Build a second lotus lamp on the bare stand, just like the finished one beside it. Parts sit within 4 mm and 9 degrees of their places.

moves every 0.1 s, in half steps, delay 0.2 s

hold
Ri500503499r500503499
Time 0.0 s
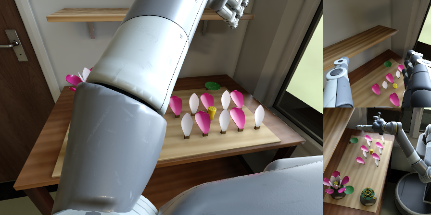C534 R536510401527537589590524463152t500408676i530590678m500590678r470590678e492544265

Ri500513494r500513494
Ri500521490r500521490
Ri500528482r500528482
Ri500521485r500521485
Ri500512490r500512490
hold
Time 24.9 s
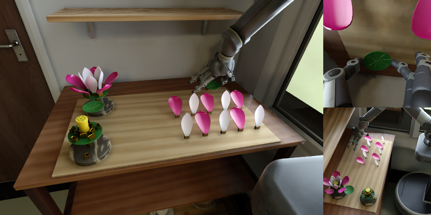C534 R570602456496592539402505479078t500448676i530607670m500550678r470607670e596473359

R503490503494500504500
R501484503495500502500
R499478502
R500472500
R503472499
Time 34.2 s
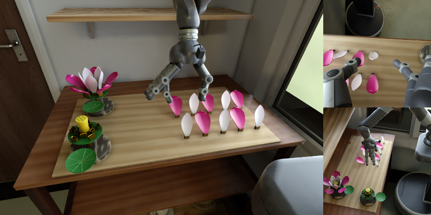C534 R529579385504593464402497481091t500442676i530625657m500556678r470625657e573459346

R548552530493500497500
R530536517
R512518507501500498500
R503504503
hold
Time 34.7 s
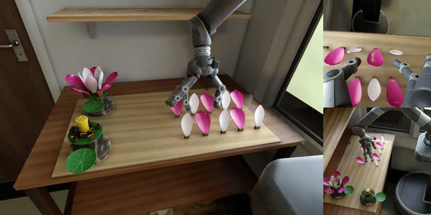C534 R544593394506589454402497481091t500442676i530625657m500556678r470625657e576471357

hold
R500512496t500503500m500497500
R501528494t500505500m500495500
R501538494
R501540494t500504500m500495500
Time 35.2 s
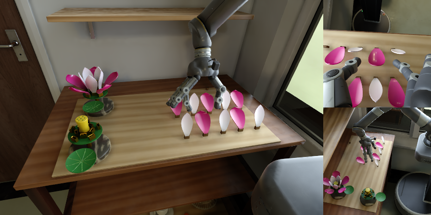C534 R544596393507589454402498481087t500444676i530625657m500554678r470625657e575472358

R501536494t500504500m500495500
R502526495t500504500m500495500
R501512498t500501500m500498500
Rt500504499i500496504m500494499r500496504
Rt500501500i500499500m500498500r500499500
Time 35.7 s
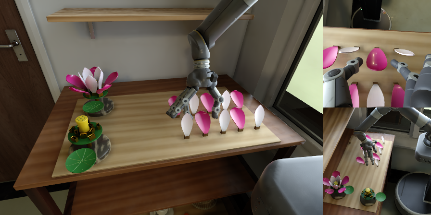C534 R544604392507589454402498481075t500449676i530625657m500548678r470625657e575476360

Rt500504500i500497503m500493499r500497503
Rt500504500i500502498m500496500r500502498
Rt500505500m500495500
Rt500505500m500496500
Rt500505500
Rt500505500
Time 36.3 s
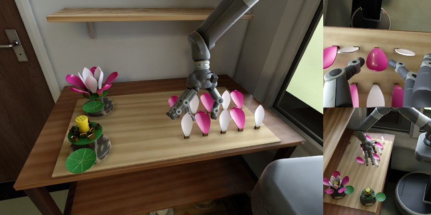C534 R544604392507589455402498481064t500454676i530622659m500541678r470622659e575475360

Rt500501500
Rt500503499i500501499m500494499r500501499
Ri500498501r500498501
R500498500i500497503r500497503
R500488500t500503500i500497502r500497502
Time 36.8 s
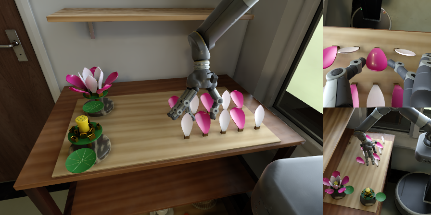C534 R544604392507589455402498481058t500457676i530619662m500538678r470619662e575475360

R500472500
R496450498500502500500i500499500r500499501
R489432495500506500500t500503500i500495503m500495500r500495503
R465424491500518500500i500493504
R437424483500532500500t500503500i500493504r500498502
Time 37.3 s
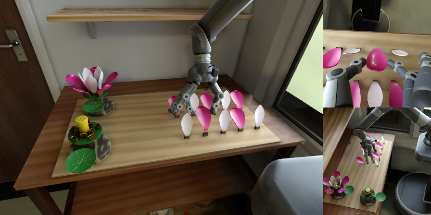C534 R543594392506589455401498483056t500458676i530615665m500537678r470616665e576469356

R416432476500542500500t500504499i500496503m500495499r500496502
R405444473500548500500
R398456473500550500500r500498501
R397462472500552500500r500499501
R397466472500554500500
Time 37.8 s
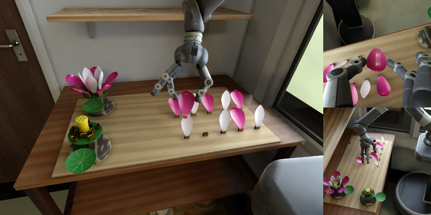C534 R517576385486590458404498527054t500459675i530608669m500536678r470609669e572460347

R396470469501556503500
R394476469501554503500t500503500i500501499r500500499
R394478469502552501500t500502500r500501499
R391482470502552501500i500502499r500502498
R393484470500548500500i500502499m500497500r500503498
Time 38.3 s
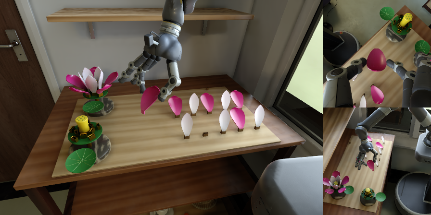C534 R487568377468590470430499571054t500459675i530609669m500536678r470609669e564453336

R404488475500538500500i500502498
R417494479502528501500i500502498r500503499
R441498485502516501500i500503498r500503499
R463498490t500501500i500504498m500498499r500503498
R483500495i500504498r500503498
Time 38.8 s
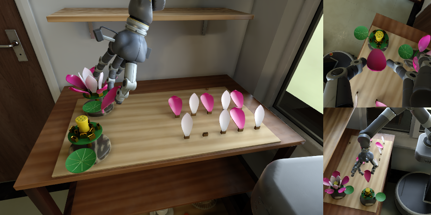C534 R465566371462590480452499587054t500459675i530613666m500536678r470614666e555452330

R496500500501500503500i500504497m500499499r500505496
R500500500m500498500r500504497
Rt500503500i500501499m500496500r500503497
R500502500i500497502m500495500r500501499
R500514500i500494504r500501499
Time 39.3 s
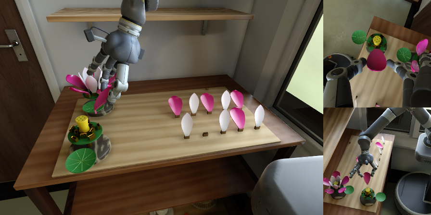C534 R463566371461590480452498587054t500459676i530617663m500536678r470616665e554452330

R502528501
R501542503499502502500t500502500i500498502m500497499
R499550502498502504500i500501499r500504497
R500540500t500501500i500504498m500498500r500506495
R500526500i500504497m500499500
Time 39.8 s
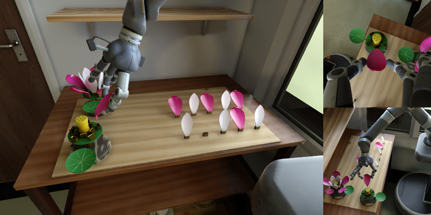C534 R463575371460589480452498588054t500459676i530613667m500536678r470614666e552455333

R501518498i500505496r500505495
R501516498t500501500i500505495r500505496
R500516500i500507494r500506495
R500514500m500499500
R500508500i500508494r500504496
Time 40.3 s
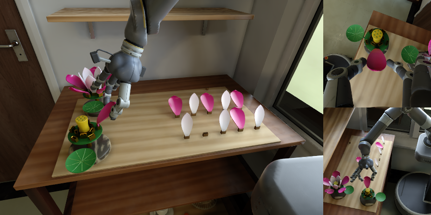C534 R463581371460589480452498588055t500458676i530616664m500536678r470619662e551458336

hold
hold
Rt500501500
Rt500501500i500499501m500499500r500503498
Rt500499500i500497502m500501500r500502498
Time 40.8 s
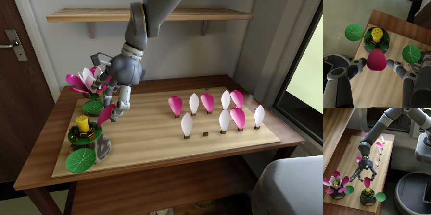C534 R463582371460589480452498588055t500458676i530622659m500537678r470618663e551458337

Rt500498500m500502500
Rt500496500m500504500
Rt500495500i500499501m500505500
Rt500493500i500502499m500508500r500502499
Rt500496500i500504497r500504497
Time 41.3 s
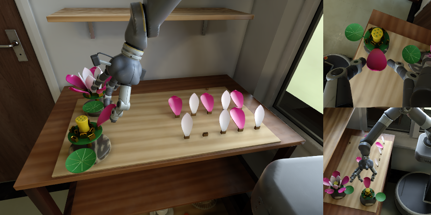C534 R463582371460589480452498588063t500455676i530619661m500541678r470620661e551458337

Ri500504496r500504497
Ri500503497
R500498500r500501499
R500484500r500501499
R504466500i500501499
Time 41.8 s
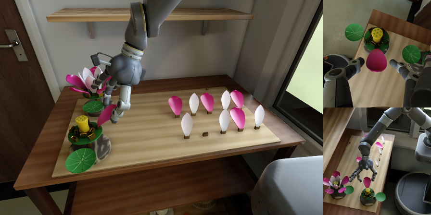C534 R463581371460589480452498588071t500452676i530624657m500546678r470624658e551458337

R516450503
R534444508501496498500r500502498
R568462519503486497500
R600490526506478496500
R615508531506470496500e540488504
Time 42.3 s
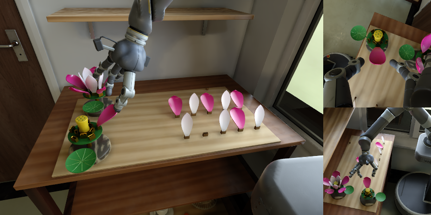C534 R471570373461590480448497586071t500452676i530625657m500546678r470623659e558452332

R618514530507464494500r500503497
R614518528507462494500
R616520529507460494500
R615522531505458493500
R613524530505458493500
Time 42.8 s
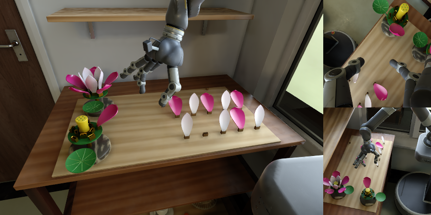C534 R503574381472593476423493564071t500452676i530625657m500546678r470623659e569450334

R613526530504458495500
R613526530502456495500
R613526530502456495500
R612526529502458496500
R612528528500460496500
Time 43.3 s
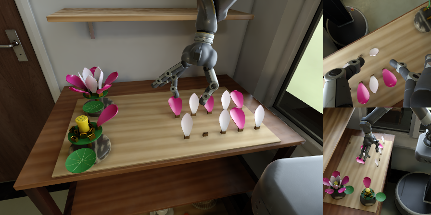C534 R538581390488595470403495524071t500452676i530625657m500546678r470622659e578453340

R613530530500460496500
R611530531499462497500
R610530529497466497500
R601528525497472497500
R583524521499480497500
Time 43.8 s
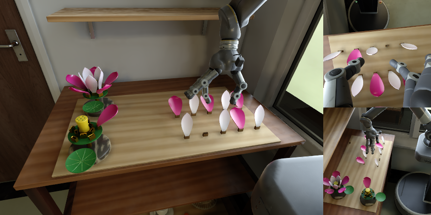C534 R569589398501594467401497489071t500452676i530625657m500546678r470622659e588459348

R559518515501490498500
R539512511501496498500
R518506504
R504500502
hold
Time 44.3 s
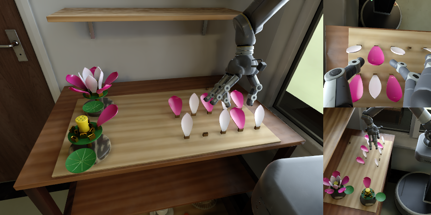C534 R581593400504594467402497481071t500452676i530625657m500546678r470622659e593463351

hold
R501514498
R500528496
R500538496
R500542496
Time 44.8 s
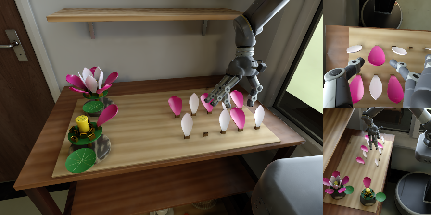C534 R581597400504594467402498481071t500452676i530625657m500546678r470622659e593464352

R500536496
R500526496
R501514498500500500500
R500504500
hold
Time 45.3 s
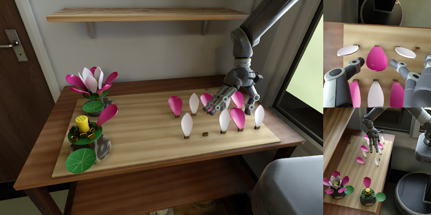C534 R581604399504594466402498482071t500452676i530625657m500546678r470622659e593468355

hold
Rt500504500m500496500r500502498
Rt500505500m500495500
Rt500505500
Rt500505500m500495500
Rt500501500m500498500
Rt500504499i500496504m500494499r500501499
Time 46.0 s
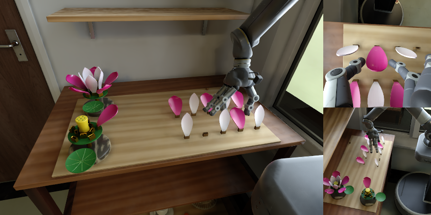C534 R581604399504594466402498482062t500456676i530625657m500542679r470621660e593468355

Rt500504499i500494505m500494498r500498501
Ri500493506m500494499r500497503
R500496500i500492506r500497502
R500484500t500504500i500492506r500499501
R498468499i500492506
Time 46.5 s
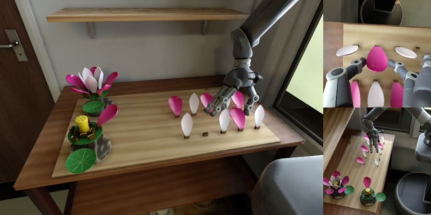C534 R581604399504594466402498482057t500458676i530618663m500539678r470617664e593468355

R491444496500502500500i500493505r500496503
R477426488500508500500m500495499r500499501
R448422475500526500500
R418430462500544500500t500504499m500494499r500500499
R406444456500556500500
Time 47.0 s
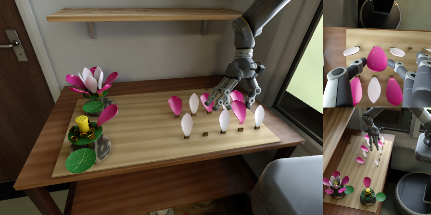C534 R575588396501594467400498491056t500459676i530609669m500538678r470615665e591458347

R406456456499560502500
R408462455499562502500r500495503
R408468455499564502500
R410472456500562500500
R412474457500562500500t500502500m500496500
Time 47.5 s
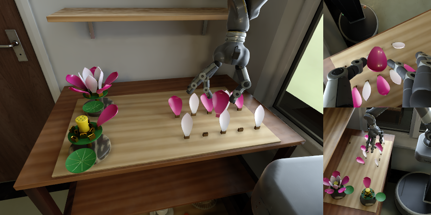C534 R551577386485595471409498540054t500460676i530609669m500537678r470612666e584447332

R413476460499562502500i500501499r500500501
R414478458499562502500i500502498m500497500r500502499
R414480458500562500500t500501500i500504497m500498500r500503498
R414480458500562500500i500505497m500499500r500504497
R416482458501560503500i500506496r500505496
